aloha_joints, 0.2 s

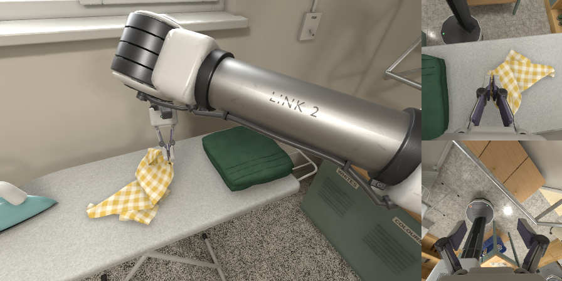R joints 154 0 88 0 -67 0, 564 -247 1330, 0 0 -100, 0 -100 0, 96. L joints 143 81 66 -62 -92 8, 270 707 1016, -44 -31 -84, -59 81 1, 3. Torso joints 809. Camera -125 451 1461, 72 24 -64, 35 -94 4
[2.495, 1.415, 1.155, -1.077, -1.603, 0.132, 0.03, 2.689, 0.004, 1.528, -0.004, -1.161, -0.001, 1.00, 0.809]

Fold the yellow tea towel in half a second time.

[2.488, 1.367, 1.284, -1.026, -1.509, 0.261, 0.00, 2.690, 0.004, 1.529, -0.003, -1.160, -0.001, 1.00, 0.809]
